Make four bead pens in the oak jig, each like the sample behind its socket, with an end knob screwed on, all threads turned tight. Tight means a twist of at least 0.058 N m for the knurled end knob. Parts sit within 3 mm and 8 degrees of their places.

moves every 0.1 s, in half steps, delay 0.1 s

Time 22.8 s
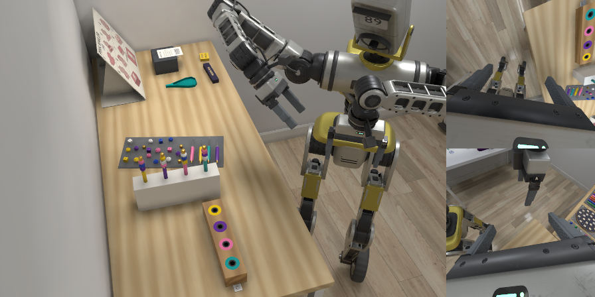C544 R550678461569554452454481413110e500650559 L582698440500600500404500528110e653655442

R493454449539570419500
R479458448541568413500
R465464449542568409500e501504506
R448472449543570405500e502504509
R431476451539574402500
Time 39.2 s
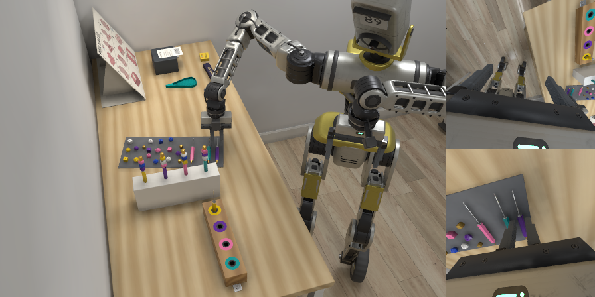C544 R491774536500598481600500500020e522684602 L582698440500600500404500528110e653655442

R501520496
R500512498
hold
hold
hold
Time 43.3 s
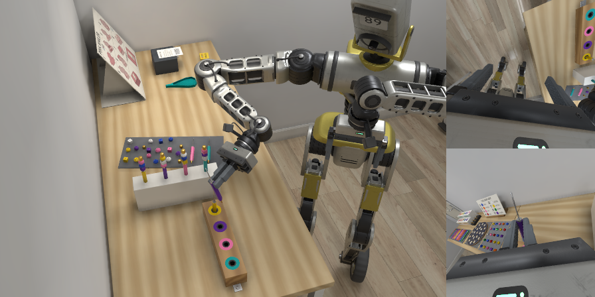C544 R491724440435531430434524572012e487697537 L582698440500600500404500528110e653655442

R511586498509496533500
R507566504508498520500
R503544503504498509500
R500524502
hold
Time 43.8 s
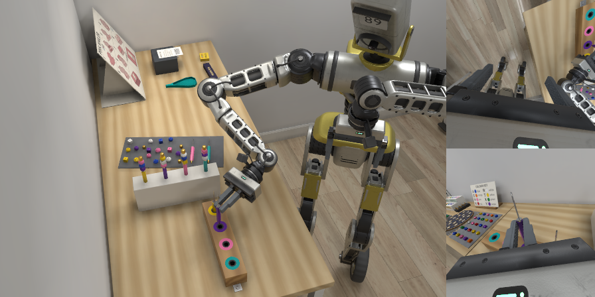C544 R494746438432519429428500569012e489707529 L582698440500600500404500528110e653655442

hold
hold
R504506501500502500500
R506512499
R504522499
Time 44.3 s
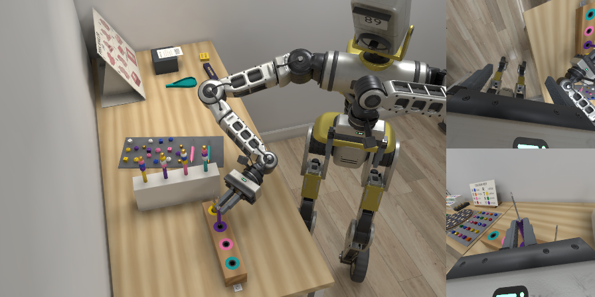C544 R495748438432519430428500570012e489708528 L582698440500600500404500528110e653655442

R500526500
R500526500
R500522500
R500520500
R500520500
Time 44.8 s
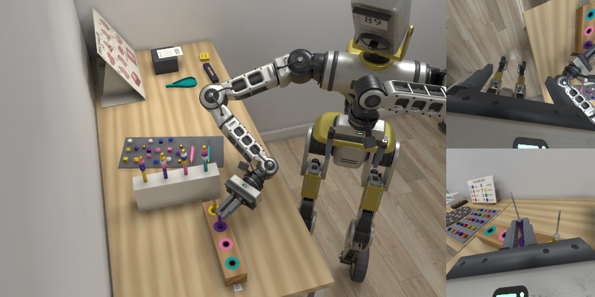C544 R495754438431519430429500570012e491711526 L582698440500600500404500528110e653655442

R500524500
R500524500
R500518500
R500512500
hold
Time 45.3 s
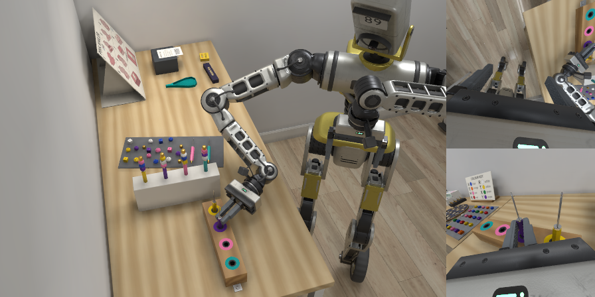C544 R495760438431519430429500570012e492714525 L582698440500600500404500528110e653655442

hold
hold
R500500498500500500510
R500500498500500500508
hold
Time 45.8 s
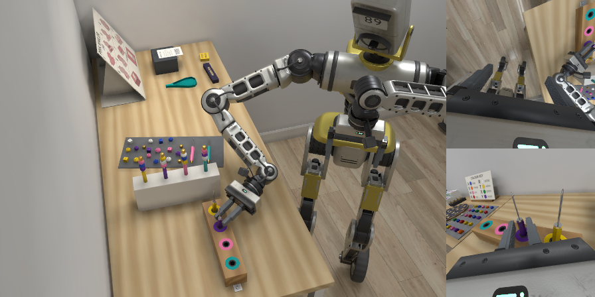C544 R495760438431519430428500570022e492714525 L582698440500600500404500528110e653655442

hold
R508496510
R521494523
R525474526499502496500
R511438515495502485500
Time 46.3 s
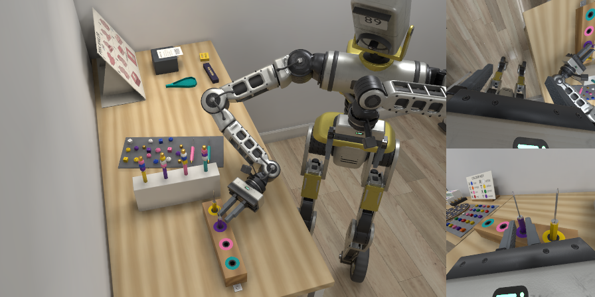C544 R498757442431520430429501570020e491713526 L582698440500600500404500528110e653655442

R496408507492504473500e478444532
R488390507490506465500
R485382513487508458500
R482382525486512456500
R479388536487516452500
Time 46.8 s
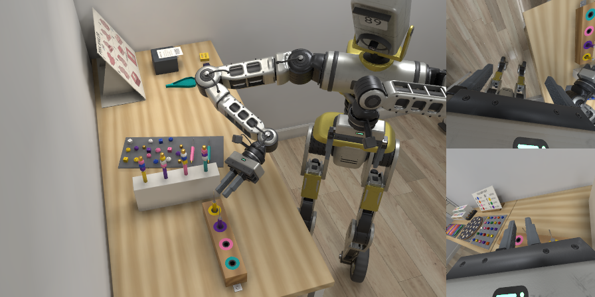C544 R495728446436535432439531573020e486697539 L582698440500600500404500528110e653655442

R475394547487516448500
R471402563486520445500
R470412577486524445500
R467426589488526444500
R464442601491528442500e538492601
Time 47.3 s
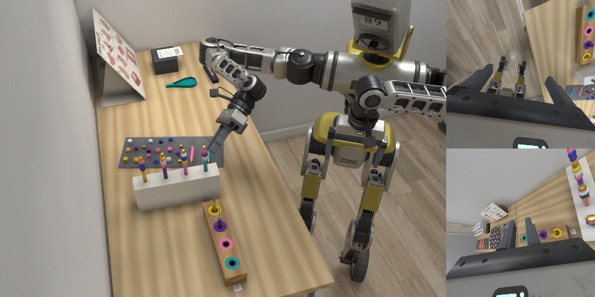C544 R487702464446556437479563575020e491685565 L582698440500600500404500528110e653655442

R462462610493532443500
R463480617494534445500
R462500619496536448500
R462520620496538448500
R465540617499540451500e560516567
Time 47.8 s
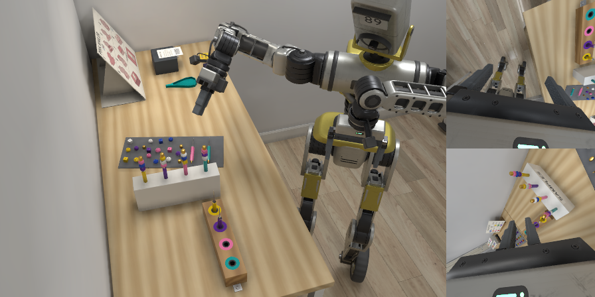C544 R477698496462576448536564568020e506687589 L582698440500600500404500527110e653655442

R468558612501542453500e558520552
R472574602503542453500
R476586595506542456500
R480596586507542461500
R483606574508542465500
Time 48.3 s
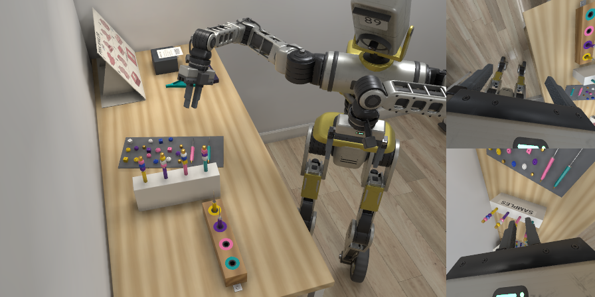C544 R470719523479590462581538545020e521690601 L582698440500600500404500528110e653656442

R487612563510542467500e517504508
R490618553511540470500e504506501 Le500502498
R492622541511538472500e491504494
R495624532512536474500e480504487
R497614522513532480500e473512482
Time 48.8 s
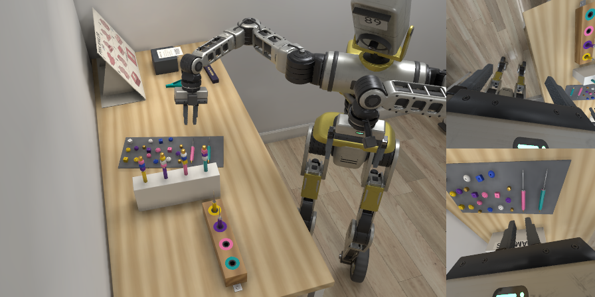C544 R467752537495597476599509513020e521691601 L582698440500600500404500528110e653656442

R499596512509524486500
R499574504506516491500
R500550498503508495500
R500526498
R500510498
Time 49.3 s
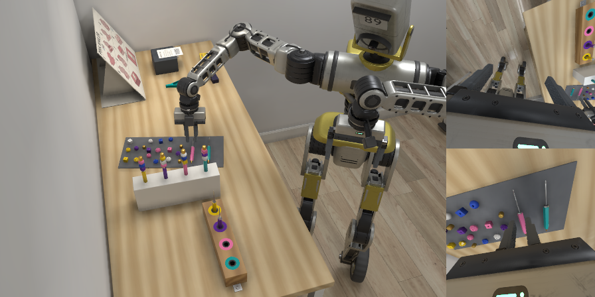C544 R467770538500598481600500500020e516694597 L582698440500600500404500528110e653656442

hold
hold
R499512496
R499526494
R499532494
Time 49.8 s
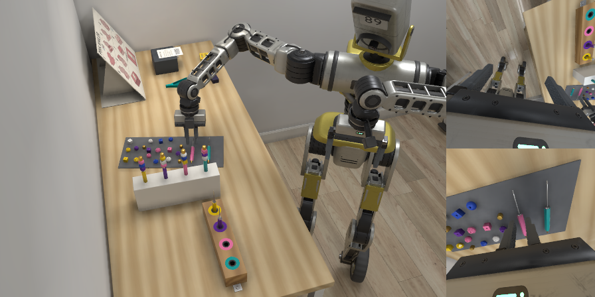C544 R467773537500598481600500500020e514694596 L582698440500600500404500527110e653656442

R499530494
R499522494e495512495
R500516498
R500508500
hold
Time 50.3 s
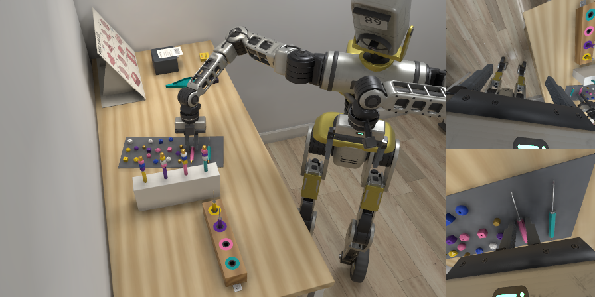C544 R467778536500598481600500500020e513696595 L582698440500600500404500528110e653656442

hold
R500500498500500500480
hold
R500500500
hold
R500496500
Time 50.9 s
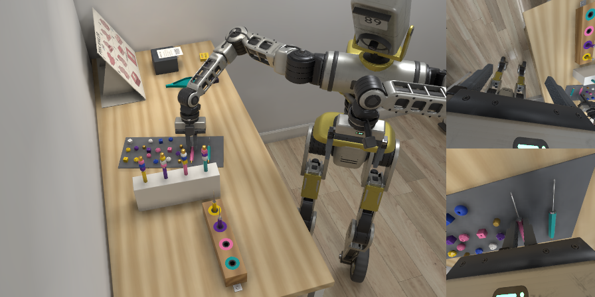C544 R467778536500598481600500500012e513696595 L582698440500600500404500528110e653656442

R500480500
R500458500500498502500
R500430498497490505500
R500410492493482511500e528486523
R502394484490474516500e531492524
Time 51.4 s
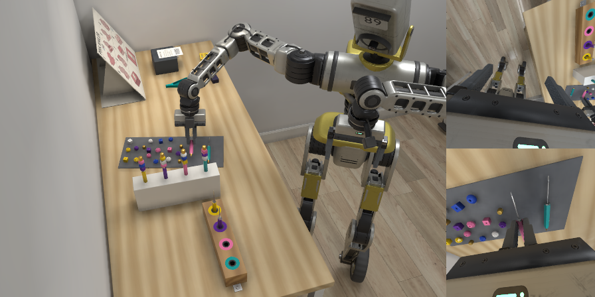C544 R467764535497598478600505507012e517693598 L582698440500600500404500528110e653656442

R504384474489468522500e530494521
R508384465490464526500e520492513
R511386453489460528500e507494504
R514392440491458531500e500498502
R516398430490456535500e484500488
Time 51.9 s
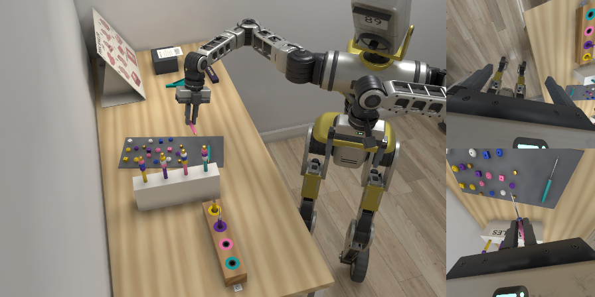C544 R469733524483592466587530538012e521691601 L582698440500600500404500528110e653656442

R521406419491456537500e473502482
R523414409492456541500
R527426402496456544500
R528436396498458545500
R529446392499458547500e441490443
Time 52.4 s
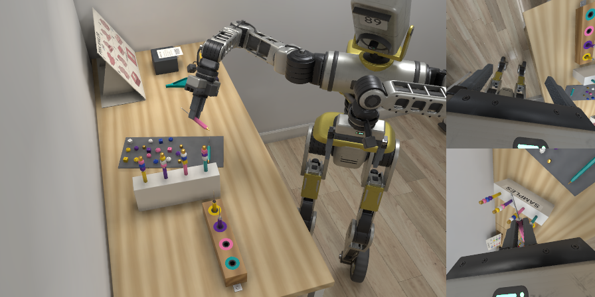C544 R476711500465580452548559565012e510689593 L582698440500600500404500528110e653656442

R532458388501460549500e433492433
R533468384502462552500e435486417
R535478383504464554500e436488405
R535492383506466555500
R533502383508468555500
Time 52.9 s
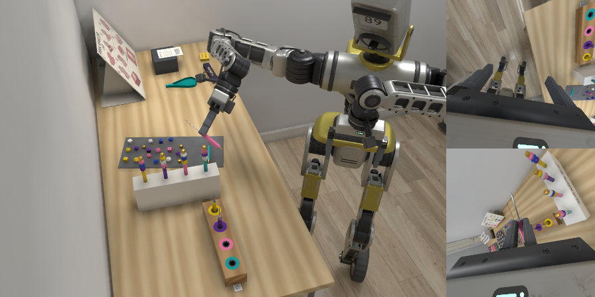C544 R484703471451563440496567574012e496687575 L582698440500600500404500528110e653656442

R535516385510472554500
R534528389512476554500
R531540394512478554500
R529554402513480552500
R527570412511484550500
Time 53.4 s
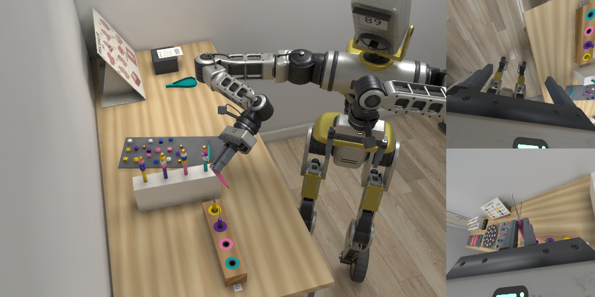C544 R493710441440543433449544574012e486690541 L582698440500600500404500528110e653656442

R522584423511486548500e515540411
R516596440512490546500
R510602455513492542500
R506596475511494533500
R503580488509496525500
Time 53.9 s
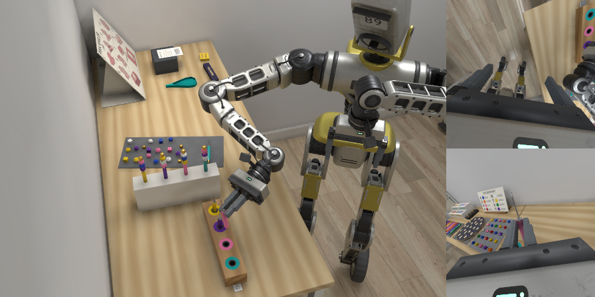C544 R499735424433524430430509570012e490702518 L582698440500600500404500528110e653656442

R499558496505498515500
R498538500
R498518500501500502500
hold
R500500502
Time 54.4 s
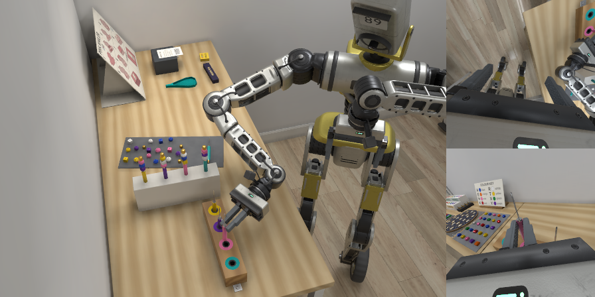C544 R499746422432519429428499570012e493709513 L582698440500600500404500528110e653656442

hold
hold
R498508500499500498500
R500516500
R500522500
R500526500
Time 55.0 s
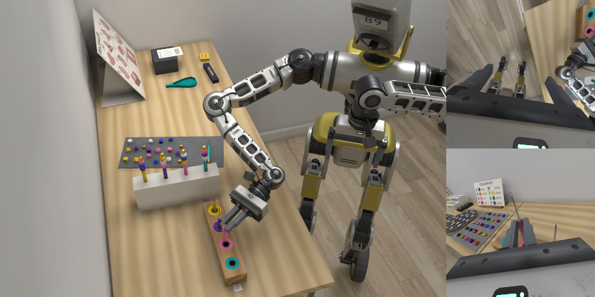C544 R499749423432519429428501570012e494710513 L582698440500600500404500528110e653656442

R500526500
R502522500e504502491
R500522502e504502491
R498522501e505508495
R496524501
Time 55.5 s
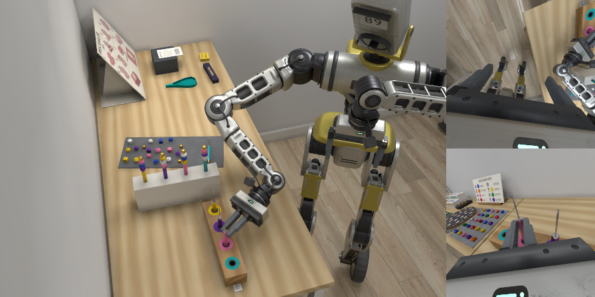C544 R499754423432519429428501569012e495712512 L582698440500600500404500527110e653656442

R496522499
R498520501
R498514501
hold
hold
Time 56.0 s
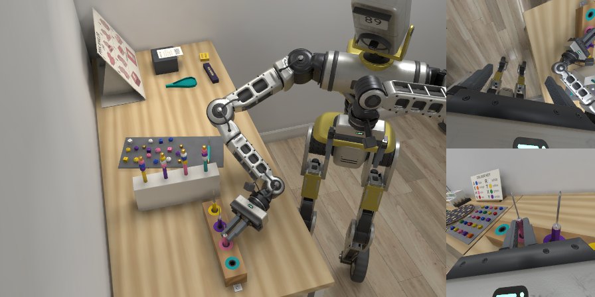C544 R499760423432519429428501569012e496714511 L582698440500600500404500528110e653656442

hold
R496500501500502500510
R496500501500502500508
hold
hold
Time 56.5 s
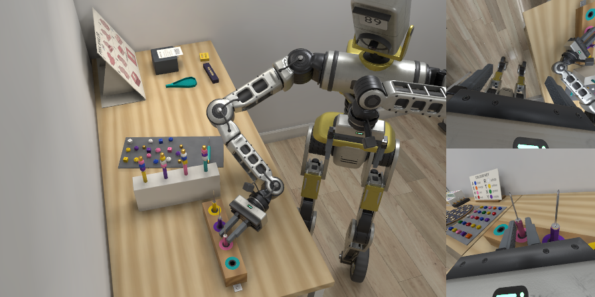C544 R498760423432519430428501570020e496714511 L582698440500600500404500528110e653656442

R508498508
R524494522
R525474526499500494500
R512442517496502483500
R496412516490506471500
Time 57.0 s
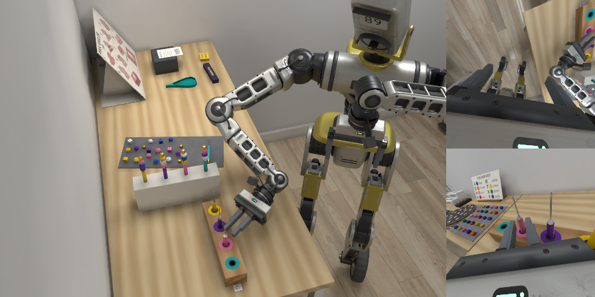C544 R502753427433522430429506570020e494712514 L582698440500600500404500528110e653656442

R486396524487508460500
R481394539486510454500
R479400555486514447500
R479412573484518443500
R478426587485522441500
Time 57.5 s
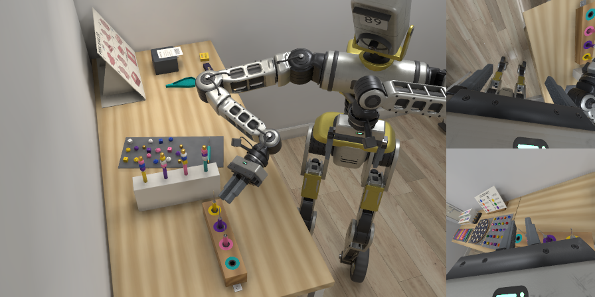C544 R498729437438540432445540573020e488700528 L582698440500600500404500528110e653656442

R475442599487524442500
R476458605489528442500
R477470610489532440500
R478482614491534440500e547472634
R479494616493536443500e560490629
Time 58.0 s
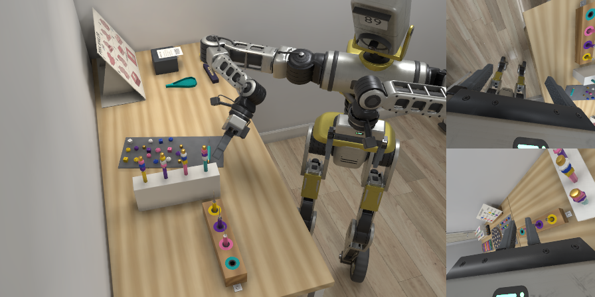C544 R492715466451563440495567574020e490686561 L582698440500600500404500528110e653656442

R481506619494538445500
R483516619498540446500
R484524622500542447500
R485534620502544449500e586508580
R485546618503546451500e582514564
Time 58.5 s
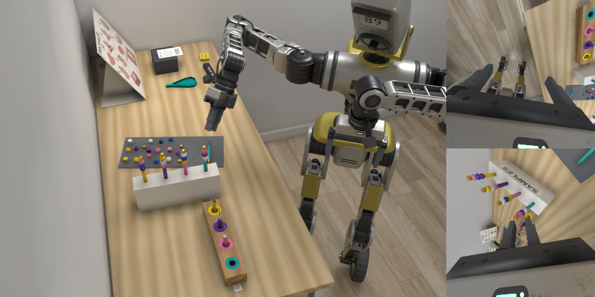C544 R487720501469583454559555559020e515685597 L582698440500600500404500527110e653656442

R486560614506546456500e573508548
R487570608510546459500
R490582598511544461500
R490592586510544465500
R492602572512542468500e506502501
